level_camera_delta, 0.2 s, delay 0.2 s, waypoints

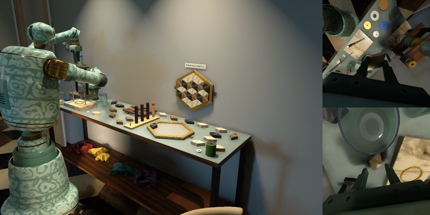R -538 494 1888, -17 98 6, -32 0 -95, 48. L -667 209 1952, 0 100 0, 16 0 99, 37. Base. Camera 1305, 0 29 96, 100 0 0

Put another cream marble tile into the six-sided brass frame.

R502524499500500500500 L501501500500500500492 B500501500
